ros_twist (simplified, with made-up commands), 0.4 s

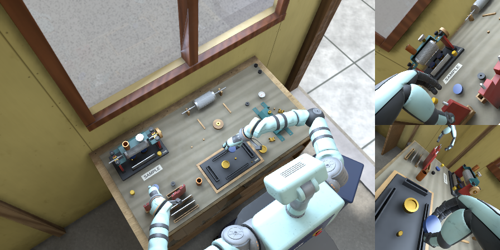R 443 -43 110, 0 -1 -100, 43 90 -1, 29, tips 13 18 105, 20 60 106, 5 59 105. L 438 380 146, 0 0 -100, -100 4 0, 48, tips 13 -9 105, 20 -69 106, 5 -69 106. Base. Camera 45 435 1609, 37 -22 -90, -55 -83 -3

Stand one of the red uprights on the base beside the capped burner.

right_twist: {linear: {x: -0.068, y: 0.129, z: -0.066}, angular: {x: 0.01, y: 0.00, z: 0.14}}
right_gripper: {position: 0.015}
right_thumb: {thumb_x: 0.000, thumb_y: 0.000, thumb_z: 0.000}
right_index: {index_x: 0.000, index_y: 0.000, index_z: 0.000}
right_middle: {middle_x: 0.000, middle_y: 0.000, middle_z: 0.000}
left_twist: {linear: {x: 0.006, y: 0.075, z: -0.085}, angular: {x: 0.00, y: 0.01, z: 0.08}}
left_gripper: {position: 0.048}
left_thumb: {thumb_x: 0.000, thumb_y: 0.000, thumb_z: 0.000}
left_index: {index_x: 0.000, index_y: 0.000, index_z: 0.000}
left_middle: {middle_x: 0.000, middle_y: 0.000, middle_z: 0.000}
cmd_vel: {linear: {x: 0.000, y: 0.000}, angular: {z: 0.000}}
